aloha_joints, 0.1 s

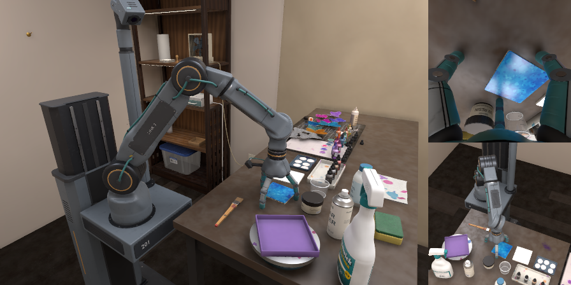R joints -35 31 97 -16 61 -67, 477 288 13, 0 0 -100, 9 100 0, 133, tips 0 -75 147, 64 37 146, -64 37 146. Torso joints 448. Camera 770 -468 545, -54 75 -39, 82 58 -2
[-0.604, 0.548, 1.685, -0.287, 1.063, -1.162, 0.93, 0.000, -0.075, 0.147, 0.064, 0.037, 0.146, -0.064, 0.037, 0.146, 0.448]

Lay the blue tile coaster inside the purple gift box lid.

[-0.605, 0.548, 1.685, -0.289, 1.062, -1.159, 0.88, 0.000, -0.070, 0.147, 0.059, 0.034, 0.146, -0.059, 0.034, 0.146, 0.448]
